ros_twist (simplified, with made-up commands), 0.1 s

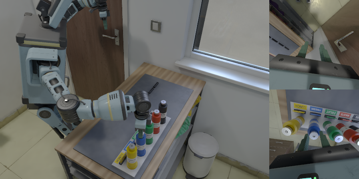R 437 -622 185, 0 0 -100, 37 93 1, 36. L 404 267 358, 8 -1 -100, 17 99 0, 39. Base. Camera 242 -1277 1025, 18 75 -64, 97 -24 0

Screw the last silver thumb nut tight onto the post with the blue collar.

right_twist: {linear: {x: 0.000, y: 0.000, z: 0.000}, angular: {x: 0.00, y: 0.00, z: -0.98}}
right_gripper: {position: 0.036}
left_twist: {linear: {x: 0.000, y: 0.000, z: 0.000}, angular: {x: 0.00, y: 0.00, z: 0.00}}
left_gripper: {position: 0.039}
cmd_vel: {linear: {x: 0.000, y: 0.000}, angular: {z: 0.00}}
